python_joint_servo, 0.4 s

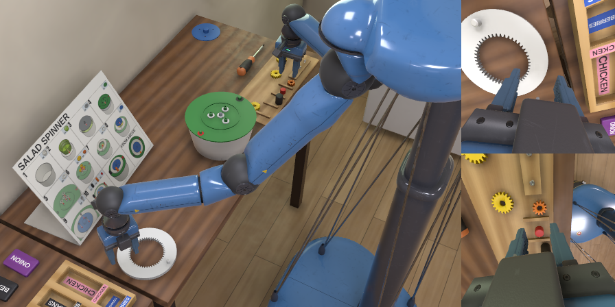R joints 20 3 99 0 -102 66, 430 -341 83, 0 1 -100, -100 -7 0, 38. L joints 36 30 56 0 -86 114, 509 521 57, 1 0 -100, 51 86 0, 56. Torso joints 832. Base. Camera -179 1187 1458, 32 -59 -74, -88 -48 0
right.servo_j([0.346, 0.047, 1.736, 0.005, -1.787, 1.157])
right.gripper.move(0.038)
left.servo_j([0.621, 0.519, 0.981, 0.005, -1.497, 1.986])
left.gripper.move(0.056)
torso.move(0.832)
base.move(0.000, 0.000, 0.000)

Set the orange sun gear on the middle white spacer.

right.servo_j([0.421, 0.059, 1.631, 0.002, -1.688, 1.164])
left.servo_j([0.621, 0.520, 0.979, 0.005, -1.496, 1.986])
